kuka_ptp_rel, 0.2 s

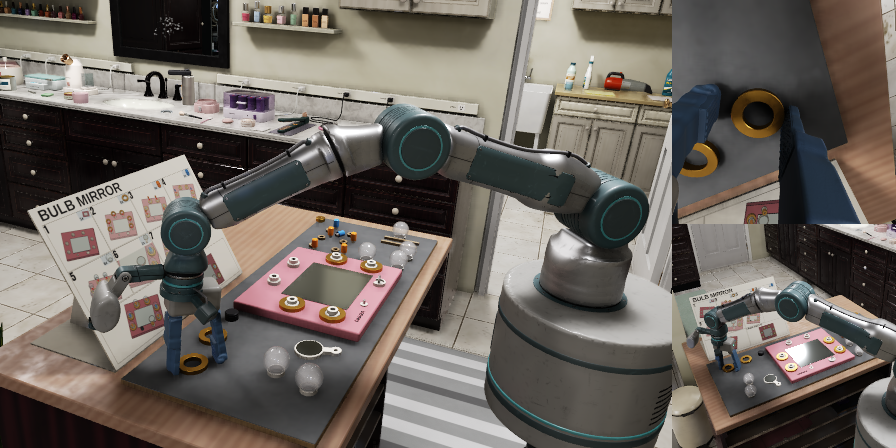R joints -59 66 50 2 58 75, 416 664 25, 3 9 -100, 27 96 10, 62. Torso joints 200. Base. Camera -321 1061 609, 65 -67 -37, -70 -71 6

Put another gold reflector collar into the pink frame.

PTP_REL {A1 0.03, A2 0.13, A3 -0.23, A4 0.02, A5 0.15, A6 -0.03}
